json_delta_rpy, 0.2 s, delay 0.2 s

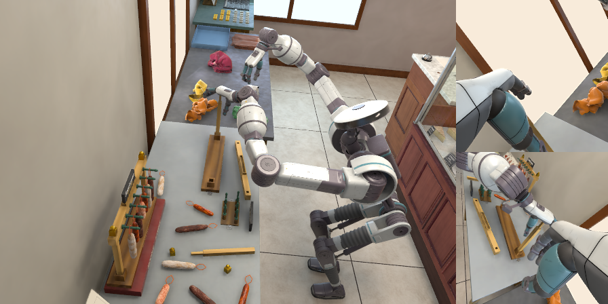R 657 -454 345, 0 0 -100, 70 72 0, 37, tips 22 29 153, 30 87 155, 6 86 154. L 843 -310 244, 41 -24 -88, -76 44 -47, 119, tips 22 14 152, 30 -130 154, 6 -130 154. Base. Camera 758 1468 1332, 0 -78 -62, -100 -6 8

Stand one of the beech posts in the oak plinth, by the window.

{"left": {"position": {"x": 0.5, "y": -0.6, "z": -10.9}}}
